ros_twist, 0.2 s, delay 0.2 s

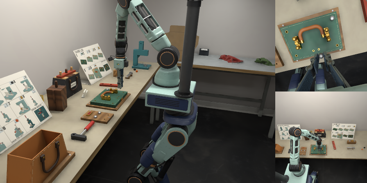R 376 -208 115, -1 1 -100, 5 -100 -1, 18. Base. Camera -178 1207 638, 27 -90 -35, -95 -30 4

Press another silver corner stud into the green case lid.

twist: {linear: {x: 0.013, y: -0.137, z: -0.093}, angular: {x: 0.00, y: 0.00, z: 0.00}}
gripper: {position: 0.000}
cmd_vel: {linear: {x: 0.000, y: 0.000}, angular: {z: 0.00}}
